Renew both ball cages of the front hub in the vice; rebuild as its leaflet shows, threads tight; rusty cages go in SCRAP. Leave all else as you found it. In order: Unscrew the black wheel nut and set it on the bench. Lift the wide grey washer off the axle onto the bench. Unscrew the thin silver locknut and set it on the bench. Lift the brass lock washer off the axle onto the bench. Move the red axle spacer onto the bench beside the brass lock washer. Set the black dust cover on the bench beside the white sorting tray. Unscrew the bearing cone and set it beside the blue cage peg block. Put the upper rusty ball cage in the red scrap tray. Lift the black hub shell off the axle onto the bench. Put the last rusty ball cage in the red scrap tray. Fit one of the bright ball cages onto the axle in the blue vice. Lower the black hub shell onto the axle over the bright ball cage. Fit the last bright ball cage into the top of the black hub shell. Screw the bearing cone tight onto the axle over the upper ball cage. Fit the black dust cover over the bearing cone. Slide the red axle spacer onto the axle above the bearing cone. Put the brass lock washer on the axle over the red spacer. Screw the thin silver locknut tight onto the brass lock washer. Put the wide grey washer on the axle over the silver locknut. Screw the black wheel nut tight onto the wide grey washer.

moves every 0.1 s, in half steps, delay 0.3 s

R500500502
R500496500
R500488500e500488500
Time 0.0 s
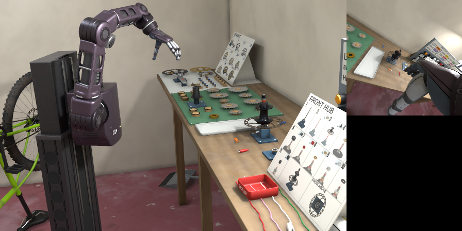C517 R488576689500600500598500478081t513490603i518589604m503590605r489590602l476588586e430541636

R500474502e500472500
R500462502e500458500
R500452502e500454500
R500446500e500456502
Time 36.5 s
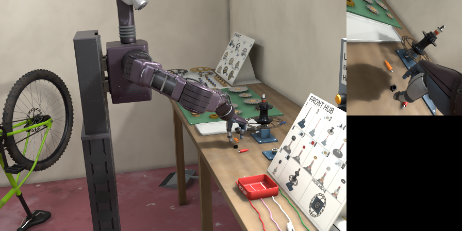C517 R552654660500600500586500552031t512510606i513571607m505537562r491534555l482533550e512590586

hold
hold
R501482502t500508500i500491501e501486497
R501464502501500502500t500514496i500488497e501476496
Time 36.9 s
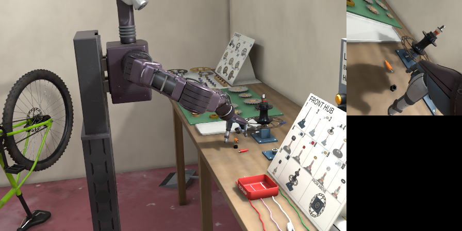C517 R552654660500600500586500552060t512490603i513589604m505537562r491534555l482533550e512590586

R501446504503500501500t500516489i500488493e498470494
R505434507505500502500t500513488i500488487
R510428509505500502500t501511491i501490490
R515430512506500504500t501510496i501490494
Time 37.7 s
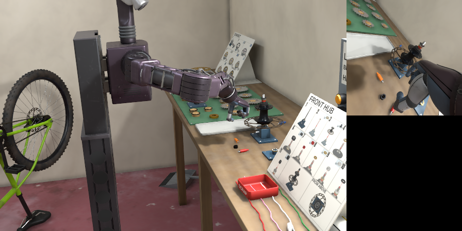C517 R554635662497600505586500552024t513514591i513566592m505537562r491534555l482533550e512581585

R541450532508500504500t501507499i501493498m500500497r500500498l501500498
R547458536508500504500t500498500i500499500m500500501r500500501l500500501
R551468537508500504500t500501500i500497500m500499500r501500500l501500500
R554474538506502504500t500497501i499503502m500500502r500500502l500500502e536482542
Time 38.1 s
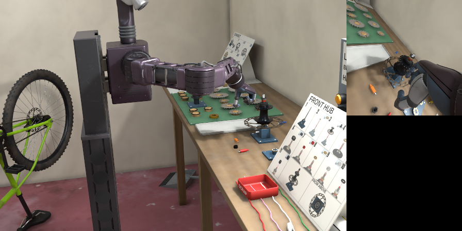C517 R561623667494599509586500552019t513517590i514562591m505537562r491534555l482533549e516577588

R554482540505502502500
R555488542505500502500
R552494539504500501500
R546500535504500501500
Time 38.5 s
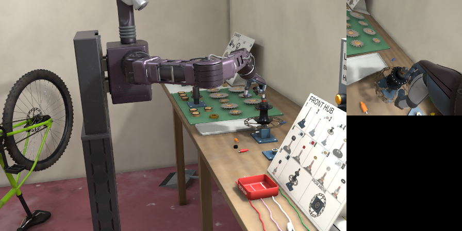C517 R572616674491599514586501551018t514518590i514560591m505536562r492534555l482533550e523573596

R530516524
R513532512
R501534504
R498524501
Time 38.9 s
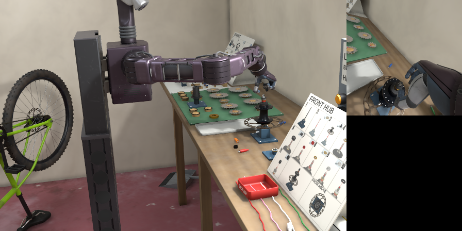C517 R583616682489598517586501552020t514517590i514561592m505537562r492534556l482533550e530573605

R496512501
hold
hold
hold
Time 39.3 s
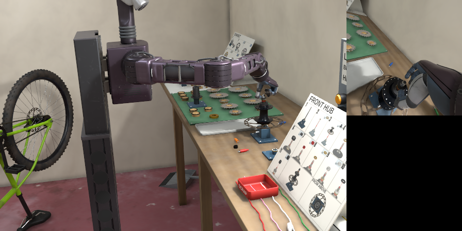C517 R584622682489598517586501551020t514517590i514561592m505537562r492534556l482533550e531576607

hold
Rt501505500i501495500
hold
Ri501495500
Ri500495500
Rt500501500i500495500
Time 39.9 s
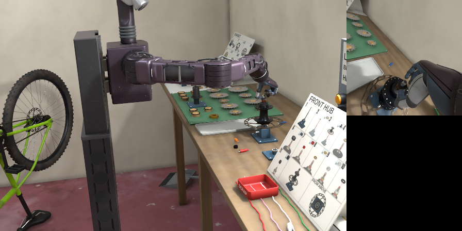C517 R584622682489598517586500551017t514519591i514559592m505537562r492534556l482533550e531577607

Rt500502500i501495500
Rt500503500i501494500
Rt500500499i500498499
Rt500503498i500496497m500500499r500500498l500500499
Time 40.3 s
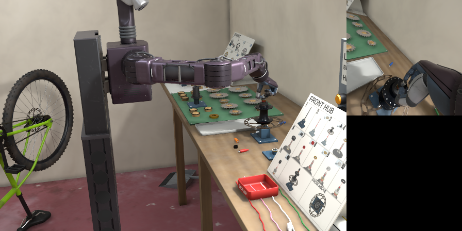C517 R584622682489598517586500551010t515522591i515553592m505537562r492534556l482533550e531577607

Rt500504498m500500497l501500498
R498498501t500505499i501495498r500500497
R498490501m500500497l501500498
R499480503m500500497r500500498l500500498
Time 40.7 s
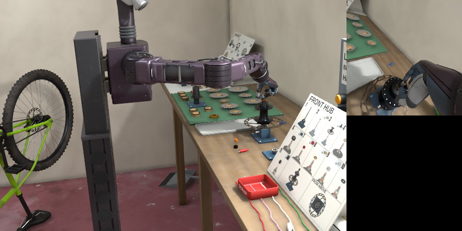C517 R584622682489598517586500551010t514522591i515553592m505537562r492534555l482533550e531577607

R499472503t501503498r500500498l500500498
R496470501m500500497r500500498l500500498
R496480501r500500498l500501498
Rr500501498
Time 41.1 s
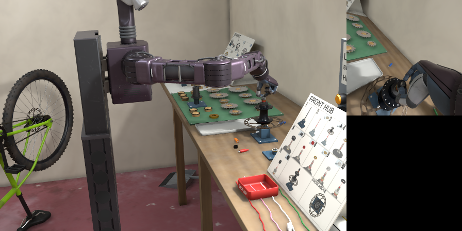C517 R584620682489598517586500551009t514523591i515553592m505537558r492534552l482533547e531576607

Rt500502498i501496498
Rm500500501r500501500
Rl500500501
R494492502m500500502
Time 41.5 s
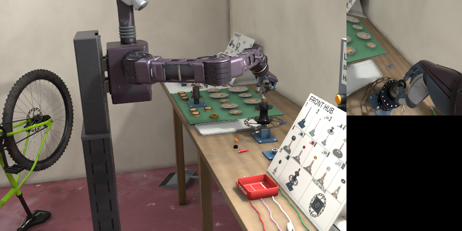C517 R584617682489598517586500551009t515523591i515553592m505537555r492534550l482534545e531574607

R489484500
R471482495
R445490490e477488466
R420504484
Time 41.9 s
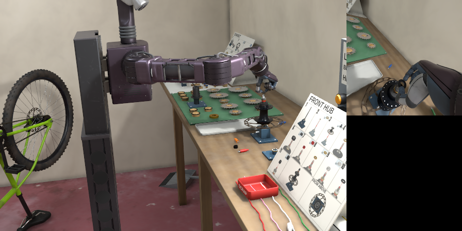C517 R583616682489598517586500551009t515523591i515553592m505537557r492535550l482534546e531574607

R397516479
R386532477501500502500
R384550477
R393570480t500503499i501495498m500500499l501500499
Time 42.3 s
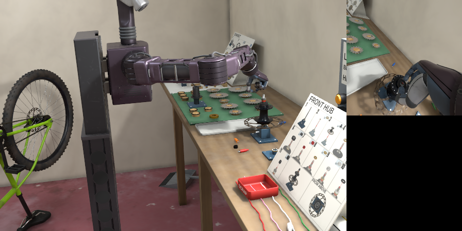C517 R571615680490598517586500551009t515523591i515553592m505537557r492535550l482534546e527573601

R407590482m500500498r500500499
R428604487i500495498e473550478
R448614491e481552490
R462616494t500503498
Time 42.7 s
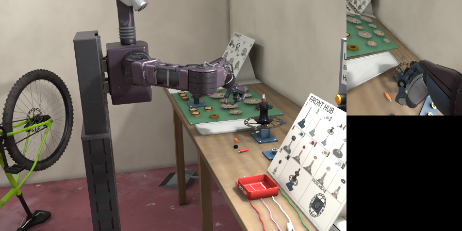C517 R549626675490598518586500551009t515523591i515553592m505537557r492535550l482534546e518578590

R475610496
R487594498t500504498r500501499l500501499
R494574500i501494497m500500499
R498550501
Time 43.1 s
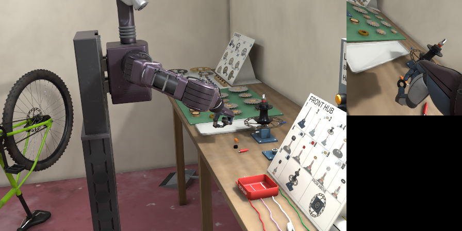C517 R539649673489598518586500551009t515523591i515553592m505537555r492535549l482534545e514589588

R499534503t500503498i501495497
R499518503t500502499i501497499
Rt500501500i500500501m500500501
Rt500498500i500502500
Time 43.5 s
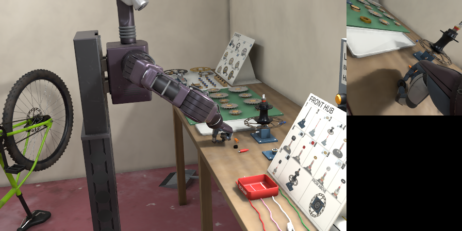C517 R538663672489598518586501551009t515523591i515553592m505537554r492536549l482535544e512598589

Rt499495501i499505500
R501500502500498500500t499492501i499510499m500500502r500500502l500500501
Rt499496499i499507499m500500504r500498503l500499503
Rm500500505r500499503
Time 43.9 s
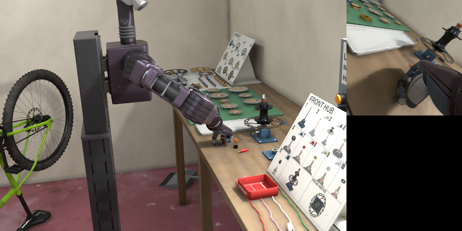C517 R538665672489598518586500551010t515522591i515554593m505537555r492536549l482535544e512599589

R498498501m500500505l500500503
R498486501r500500502l500500501
R499474503l500500501
R499470503m500500501r500500502l500500501
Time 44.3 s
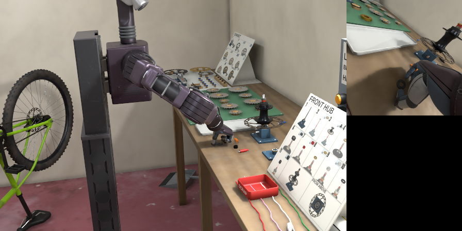C517 R538665672489598518585500552019t514517590i514562592m505537560r492534552l482534547e512599589

R499474503e503482497
R499484503r500500502l500500501e501488496
Rl501499502e501492497
R498500501
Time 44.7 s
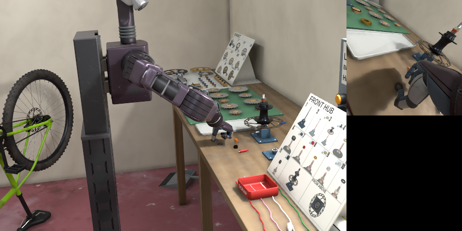C517 R538660672489598518585500552019t514518590i514562592m505537562r492534553l482534548e512597589

hold
hold
Rt500500501i500501501
Rt500496507i499506508
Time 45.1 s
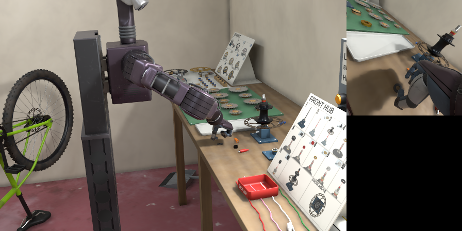C517 R538659672489598518585500552019t514518590i514562592m505537562r492534555l482533550e513596589

Rt500486513i498517513
Rt499476512i499522511
Rt499476506i501517505
Ri501510499
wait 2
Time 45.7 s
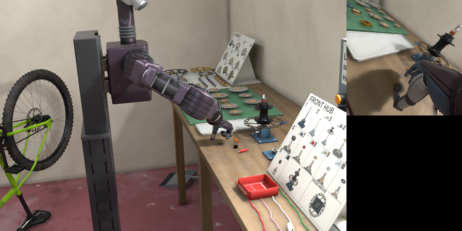C517 R538659672489598518585500552040t514505603i512579605m505537562r492534555l483533550e513596589

Ri500503499
R499490503499502498500t500511501i500488500
R501474502499506498500t500512501
R505454502497512499500t500515501i500488500
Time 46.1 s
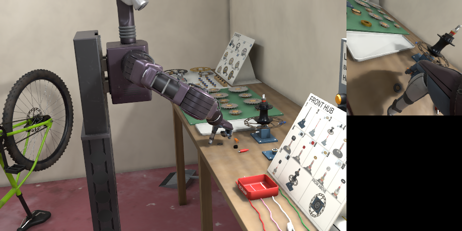C517 R538659672489598518585500552059t513489603i513585605m505537562r492534555l483533550e513596589

R512438504496518501500t500512500i500490500
R522432507494522502500t500513500i500488500
R533428510494526500500t500513500i500488500
R538428512494530500500t500510500i500495500e535466528
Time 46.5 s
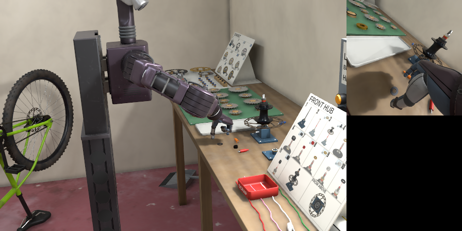C517 R539653672490598517588500547039t513503605i513573605m505537562r492534555l483533550e513594588

R532430512494532500500t500505500i500497500e538456529
R523432511494532500500i500494499m500500499l500500499e538446535
R516434509491534499500t500502500i500497500m500500501l499500500e539434537
R515440507491534499500t500503499i500496499m500500499l500500499
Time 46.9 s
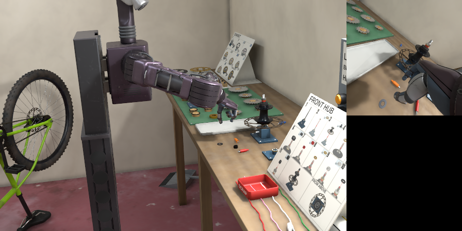C517 R545638674493599515596502529020t513517605i513562606m505537562r492534555l483533550e519588592

R518442509492536501500t500508499i501493499m500500498r500500498l500500498e528392549
R529448509492536501500t500502500i500498500m500501500r500499500l501500500e521376558
R546452509491536499500t500505499i500496499m500500499r500500499l500500499e513394561
R556460514491536499500t499498501i499504501m500500502r500500501l500500501e512422564
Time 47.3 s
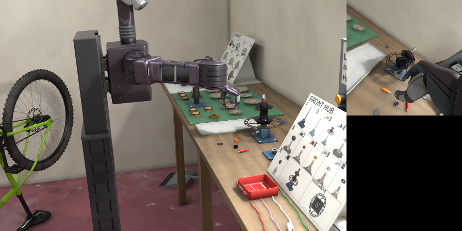C517 R549625675496599512600503505015t513520604i513557605m505537562r492534555l482533550e526576600

R561466517492534501500l500500501e509432569
R564472518492534501500t500497501e508440571
R566478519493532498500e504446573
R568484518493528498500e503456575
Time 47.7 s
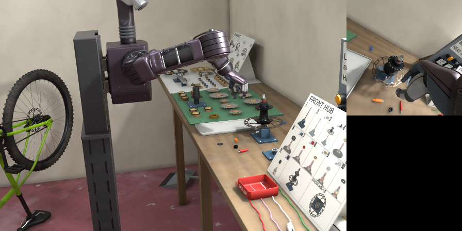C517 R559616677499600507598503479011t513523604i513555605m505537562r492534555l482533549e530555612

R569488516494526500500e503468575
R563496516496522499500e504478571
R551504514497518497500e505490562
R533518510497512497500e505502545
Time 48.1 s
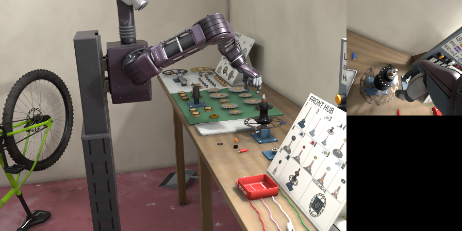C517 R573612680499600502591502458014t513521605i513558606m505537563r492534555l482533550e531544627

R515536505e510516528
R503542503499502498500
R498534501
R496520501
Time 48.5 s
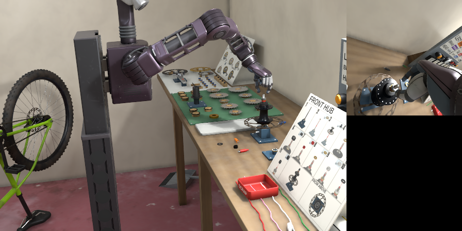C517 R583615682500600500585500448014t513521605i513558606m505537563r492534555l482533550e532541640

R496508501500500500500
hold
hold
R497498503
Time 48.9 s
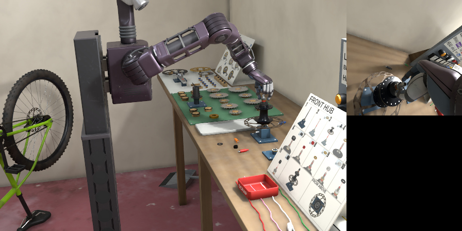C517 R583621682500600500585500447014t513521605i513558606m505537563r492534555l482533550e534545642

hold
hold
R495498504
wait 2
R498498501
hold
